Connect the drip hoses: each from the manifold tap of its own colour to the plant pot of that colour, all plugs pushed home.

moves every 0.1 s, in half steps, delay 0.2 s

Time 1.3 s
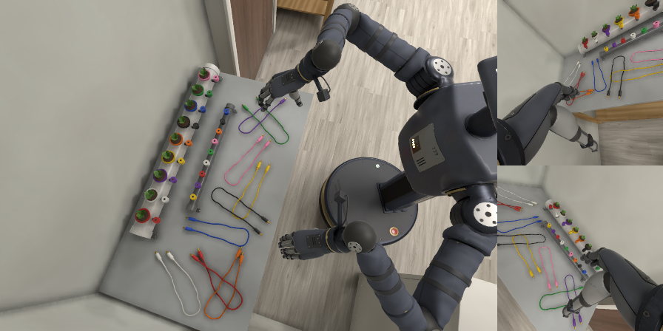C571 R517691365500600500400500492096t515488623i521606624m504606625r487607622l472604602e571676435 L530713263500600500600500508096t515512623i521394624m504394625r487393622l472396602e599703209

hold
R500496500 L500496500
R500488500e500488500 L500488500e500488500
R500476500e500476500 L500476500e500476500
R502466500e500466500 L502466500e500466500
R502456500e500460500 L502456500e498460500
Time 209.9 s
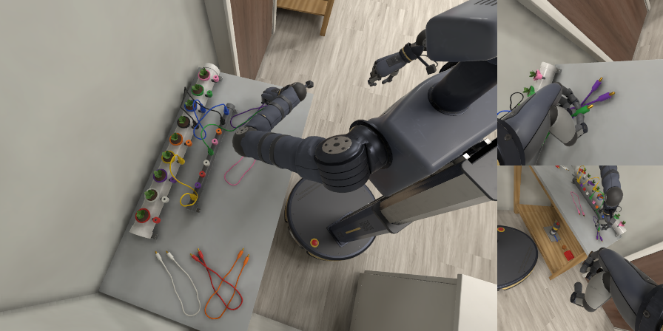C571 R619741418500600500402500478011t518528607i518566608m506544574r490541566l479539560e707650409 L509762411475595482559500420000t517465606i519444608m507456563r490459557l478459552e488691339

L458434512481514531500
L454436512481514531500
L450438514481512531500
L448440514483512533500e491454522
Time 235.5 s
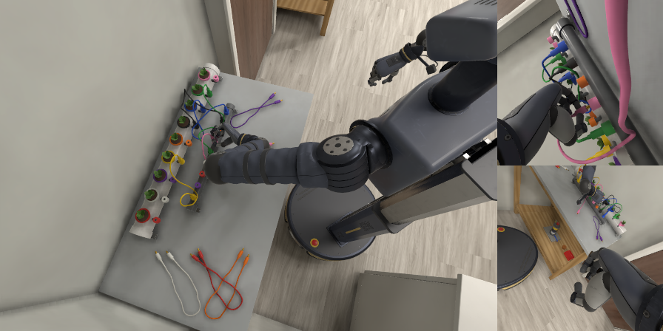C571 R619741418500600500402500478011t518528607i518566608m506544574r490541566l479539560e707650409 L448754367404517479522500402000t517464605i518443607m507455563r490457556l478458551e472682311

L498508502
L498508500
hold
hold
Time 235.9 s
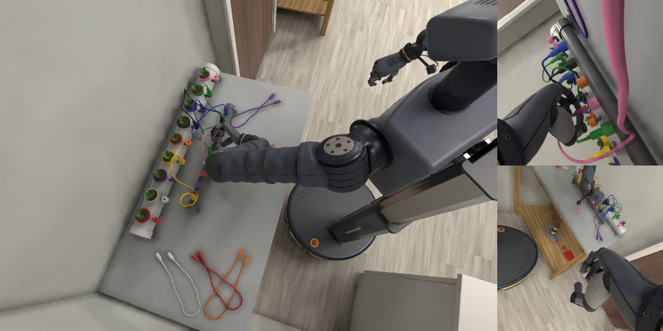C571 R620741418500600500402500478011t518528607i518566608m506544574r490541566l479539560e707650409 L448754367404517479522501402000t516464605i518443607m507455563r490457556l478458551e472682312

hold
L504508496
L506510494
L502512496
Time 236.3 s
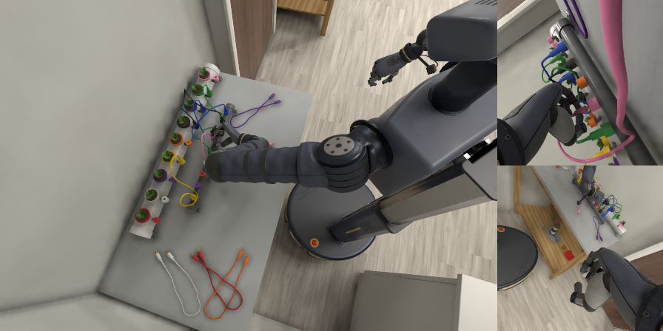C571 R620741418500600500402500478011t518528607i518566608m506544574r490541566l479539560e707650409 L448754367404517479522501402000t516464605i518443608m507455563r490457556l478458551e472682311

L498514498498500498500
hold
L502510496
Lt505485492
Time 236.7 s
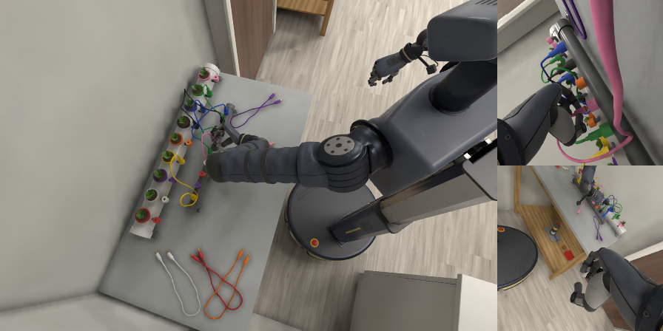C571 R620741418500600500402500478011t518528607i518566608m506544574r490541566l479539560e707650409 L448755367404517479522501402000t516464605i518443607m507455563r490457556l478458551e472682312

hold
hold
L502506496t503492497i502510495
L502502496t499500500i500501500
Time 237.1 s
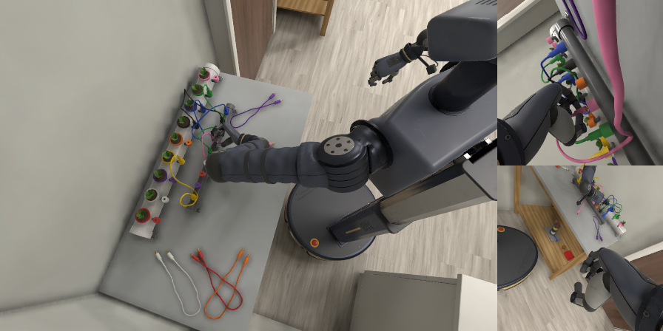C571 R620741418500600500402500478011t518528607i518566608m506544574r490541566l479539560e707650409 L448755367404517479522501402000t516464605i518443607m507455563r490457556l478458551e472682312

L500500496t499501500i500499500
L500496498t500503499i500498499
L502482502t500503501i500498499
L504470506t500502500
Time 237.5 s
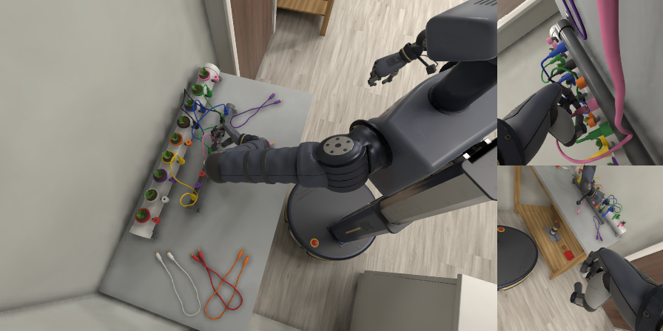C571 R619741418500600500402500478011t518528607i518566608m506544574r490541566l479539560e707650409 L448754367404518479522500402003t516466605i518440608m507455563r490457556l478458551e472682311

L502476506
Li500498500m500501504r500501502l500501501
L500500500t501500500m500500506r500502506l501502505
Lt501497501i500504500m499501511r500503510l501503509
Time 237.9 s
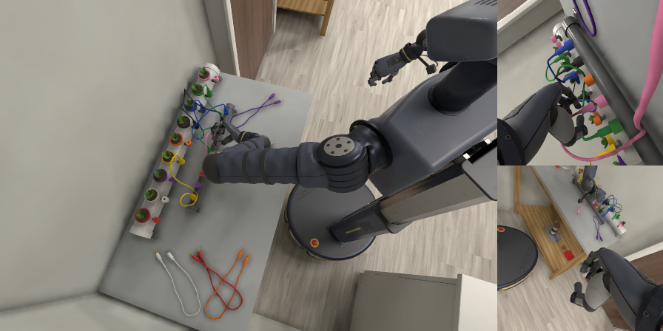C571 R620741418500600500402500478011t518528607i518566608m506544574r490541566l479539560e707650409 L449750367404517479522500402006t516468605i518439608m507456564r490457556l478458551e471680310

Lt501496501l501502507
Lt501496501
Li501505500
Li501505500
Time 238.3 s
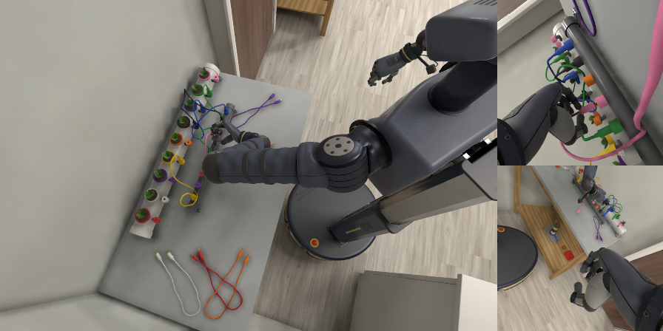C571 R619741418500600500402500478011t518528607i518566608m506544574r490541566l479539560e707650409 L449750367404517479522500402000t517465606i518442608m506457574r490460566l479461559e471680310

Lt500498500i500505500
Lt500499498i500503498
Lt502490494i502510494m500500497r500499498l500500498
Lt503483489i504516489r500500497
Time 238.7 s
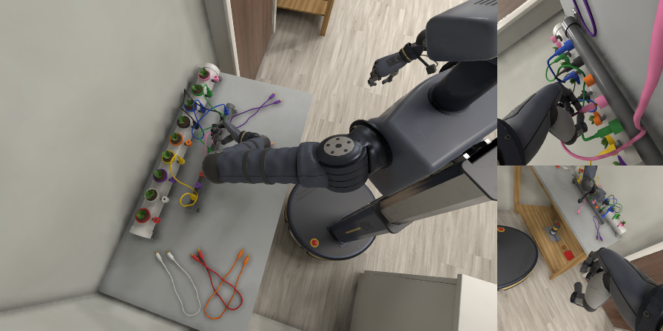C571 R619741418500600500402500478011t518528607i518566608m506544574r490541566l479539560e707650409 L449750367404517479522500402000t517464607i519445608m506457574r490460566l479461559e471680310

Lt503482489i504518488m500500497r500500497l501500497
Lm501500497r500500497
L502508498m500500497r500500497l501499497
L502514496m500500497r500500497
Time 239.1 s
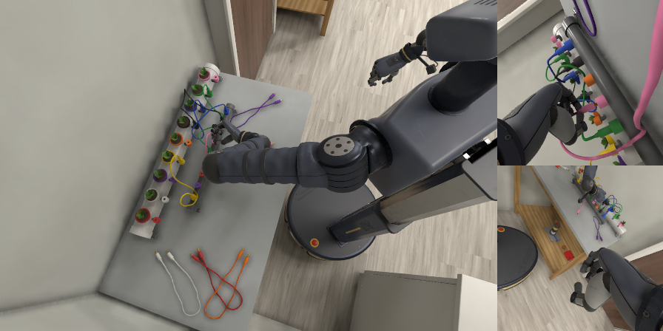C571 R619741418500600500402500478011t518528607i518566608m506544574r490541566l479539560e707650409 L449750367404517479522500402000t518463605i519447607m506457571r490460562l479461557e471680310

L502516496m500500497r500500497l500500498
Lm500500497r500499497l500500498
Lm500500497l500500498
Lm500500497r500499498l500499498
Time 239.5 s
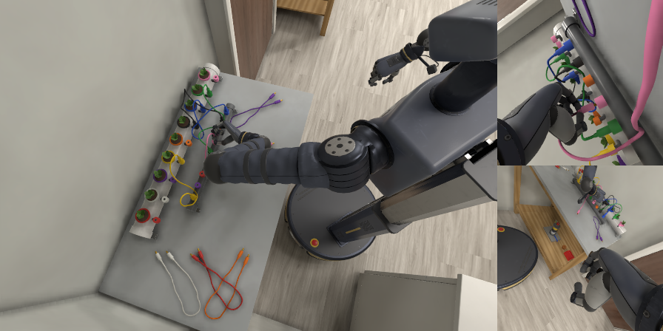C571 R620741418500600501402500478011t518528607i518566608m506544574r490541566l479539560e707650409 L449751367404517479522501402000t518462605i519447607m506457567r490460559l479460554e471681310

hold
hold
Lm500499499r499499499l500499499
hold
L498512498
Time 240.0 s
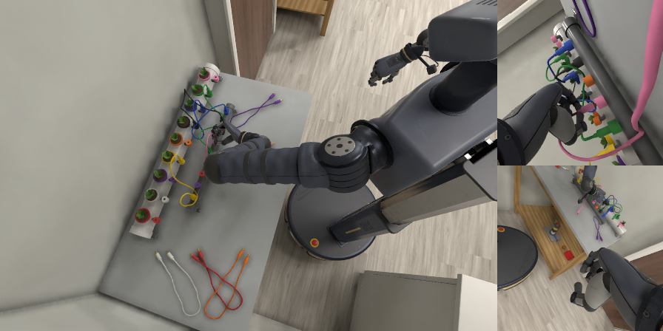C571 R620741418500600500402500478011t518528607i518566608m506544574r490541566l479539560e707650409 L449751367404517479522501402000t518462605i519447607m506456563r490458556l478459551e471681310

L498504498m500499499r500498499
L498500496
L492502496
L492504498
L496508498
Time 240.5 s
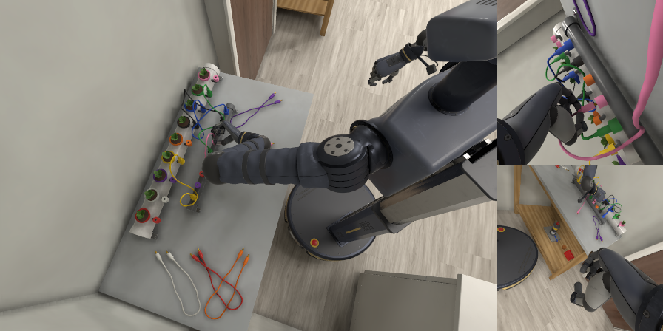C571 R619741418500600500402500478011t518528607i518566608m506544574r490541566l479539560e707650409 L448750367404518479522500402000t518462605i519447607m506455562r490457556l478459551e471680309

L498516498
L498524496
L502528494e506512512
L504530492
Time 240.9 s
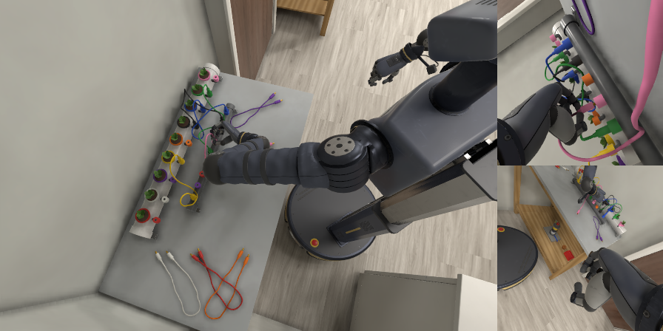C571 R620741418500600501402500478011t518528607i518566608m506544574r490541566l479539560e707650409 L448751367404517479522501402000t518462605i519447607m506455562r490457556l478459551e471681310

L502532492
L498532492
L496534492
L498532490i504517489
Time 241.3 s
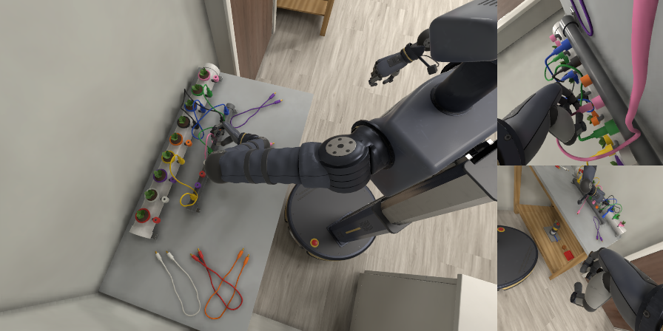C571 R620741418500600501402500478011t518528607i518566608m506544574r490541566l479539560e707650409 L448752367404517479522502402000t516462605i519447607m506455562r490457556l478459551e471681311

hold
L504524494
Lt504483490
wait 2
L502510496
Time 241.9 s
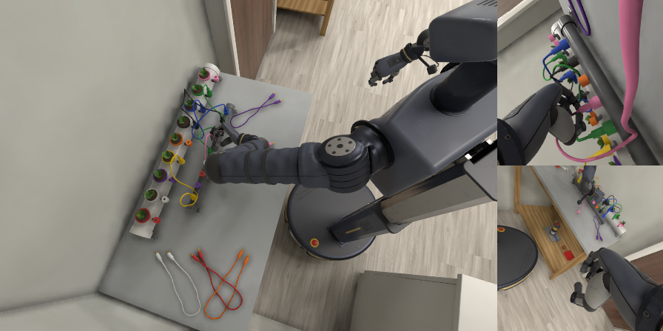C571 R620741418500600501402500478011t518528607i518566608m506544574r490541566l479539560e707650409 L447753366404517479522502402000t516462605i519447607m506455562r490457556l478459551e471681311

L502500500
L500498500t503488493i502511492m500501503r500501502l500501501
Lt502498499i500500498m500502507r500502505l501502506
L502500500t501506501i499492500m500500508r500504507l501502505
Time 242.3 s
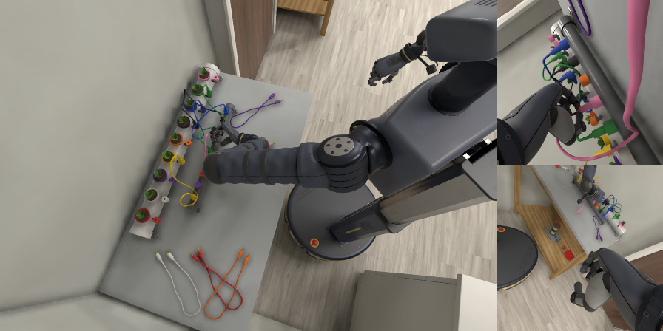C571 R619741418500600500402500478011t518528607i518566608m506544574r490541566l479539560e707651409 L447752366404518479522500402000t516462605i519447607m506455563r490457556l478459551e471681310

Lt501507503i498491501m500500509r500502507
Lt500507502i498492501m500500502l500500502
L502498500t500503501i499497501m500500502r500499503
L520488503m500500502r500500502l500500502
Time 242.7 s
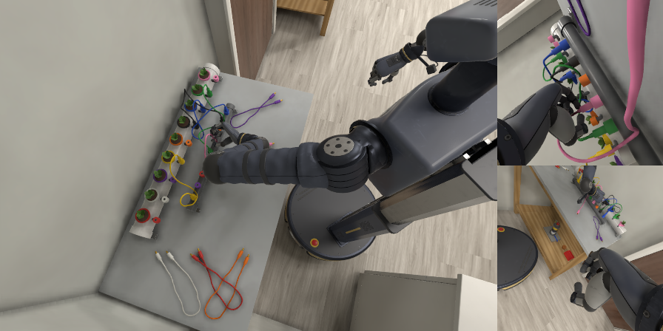C571 R619741418500600500402500478011t518528607i518566608m506544574r490541566l479539560e707650409 L448752367404517479522500402006t517468607i518438608m506456573r490460564l479461556e471681310

L538476509502498498500t500499500i500501500m500500502l500500502
L546462512504496488500
L542452510505494474500t500503500i500497500e486468491
L532448507507492468500i500497500e481458481
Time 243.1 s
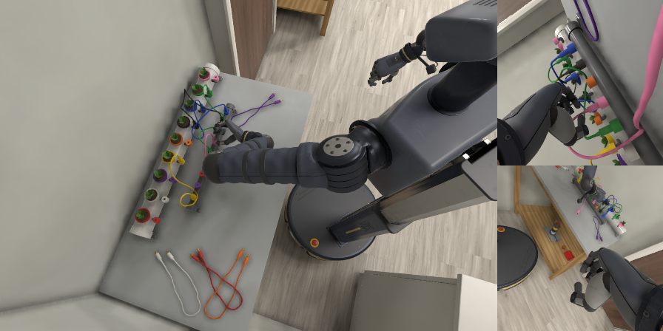C571 R619741418500600500402500478011t518528607i518566608m506544574r490541566l479539560e707650409 L454748368405521478523500403006t517468607i518437608m507456574r490460566l478461559e470680310

L526448505511490466500e483460475
L530454503511490466500e487468476
L538460503511492466500
L548472502511492466500
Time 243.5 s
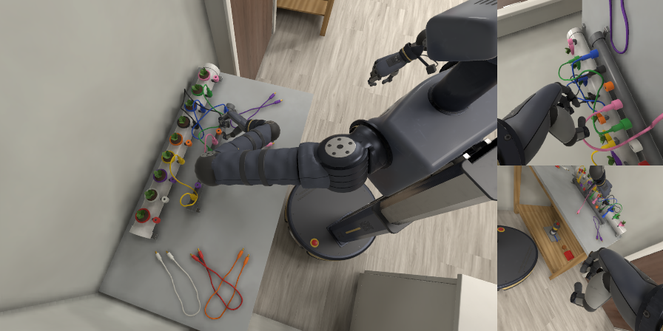C571 R619741418500600500402500478011t518528607i518566608m506544574r490541566l479539560e707650409 L461738369415546474529500404011t517471607i518434608m507456574r490460566l478461559e467671305

L552484500511490466500
L554500496511490466500
L554510496513492467500
L554516496513492467500
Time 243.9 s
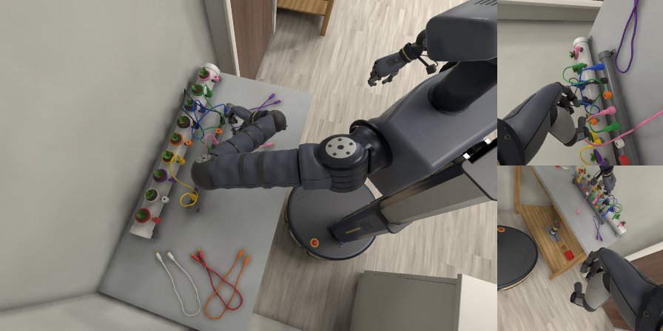C571 R619741418500600500402500478011t518528607i518566608m506544574r490541566l479539560e707650409 L473735369431568474535500406011t517472607i518434608m507456574r490460566l478461559e466669302

L554520494513492465500
L552524494515490467500e502506490
L552526494515490467500e502506490
L550528496515492467500
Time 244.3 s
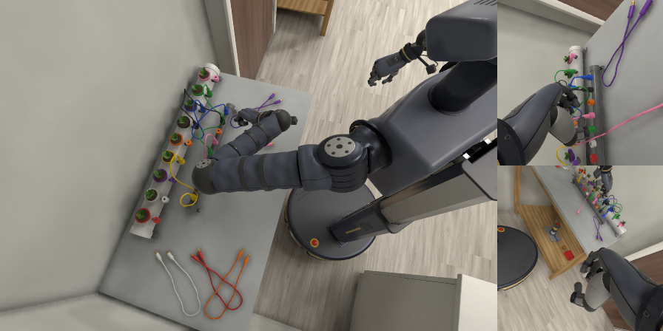C571 R619741418500600500402500478011t518528607i518566608m506544574r490541566l479539560e707650409 L485740368451585478541500409011t517472607i518434608m507456574r490460566l478461559e467671300

L550530494515492467500
L548534494517492467500
L544536494517492467500
L540540494517492467500
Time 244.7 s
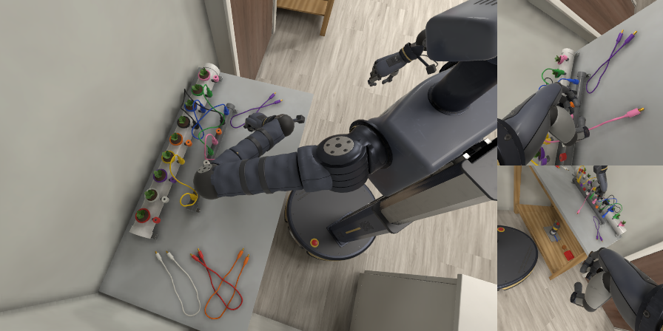C571 R619741418500600500402500478011t518528607i518566608m506544574r490541566l479539560e707650409 L497747368474596486547500411011t517472607i518434608m507456574r490460566l478461559e468674296

L536542495517492469500
L530544495515492475500
L522542497511494484500e506514494
L512536500506498492500
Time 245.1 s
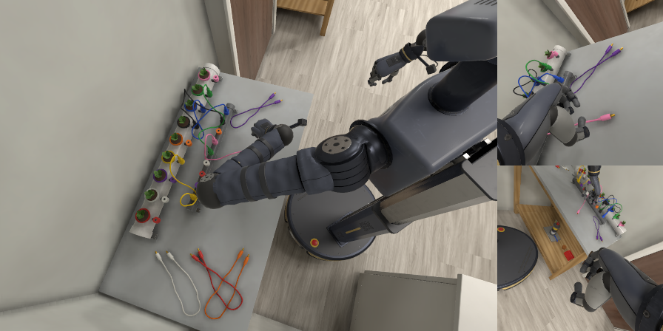C571 R619741418500600500402500478011t518528607i518566608m506544574r490541566l479539560e707650409 L506756367496600497552500414011t517472607i518434608m507456574r490460566l478461559e469677291

L506526502502500496500
L502516500
L500506500
hold
